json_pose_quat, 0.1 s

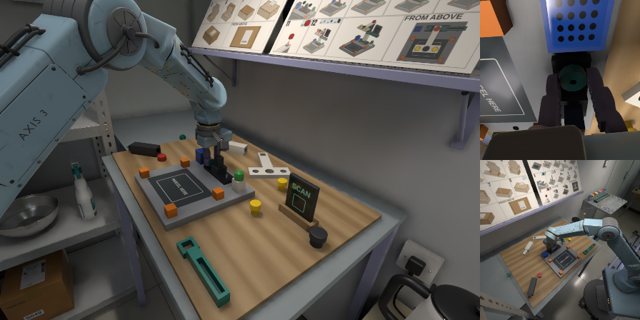R 649 -127 64, -1 1 -100, 85 -53 -1, 26. Camera 43 -358 392, 87 19 -44, 24 -97 5
{"arm": {"position": [0.649, -0.127, 0.064], "rotation": [0.005, -0.874, -0.486, 0.003], "gripper": 0.026}}

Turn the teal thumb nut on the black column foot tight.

{"arm": {"position": [0.657, -0.123, 0.064], "rotation": [0.001, -0.967, -0.256, 0.001], "gripper": 0.024}}
